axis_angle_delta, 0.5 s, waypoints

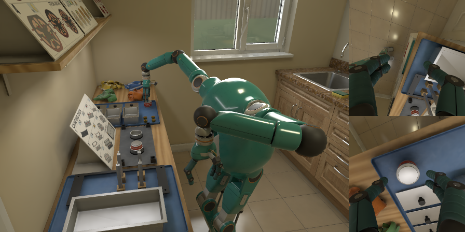R 205 -776 77, 1 1 -100, 51 86 1, 82, tips 0 -50 146, 12 49 147, -12 49 147. L 363 346 203, 0 1 -100, 100 0 0, 71, tips 0 45 145, 12 -44 146, -12 -44 147. Base. Camera 724 942 775, -36 -83 -43, -92 40 -1

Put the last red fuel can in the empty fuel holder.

right position: 0.1 0.3 -3.0; rotation: 0.07 -0.95 0.30 0.1; gripper: 8.2; thumb: 0.0 0.0 0.0; index: 0.0 0.0 0.0; middle: 0.0 0.0 0.0
left position: 0.0 0.0 0.0; gripper: 7.2; thumb: 0.0 0.0 0.0; index: 0.0 0.0 0.0; middle: 0.0 0.0 0.0
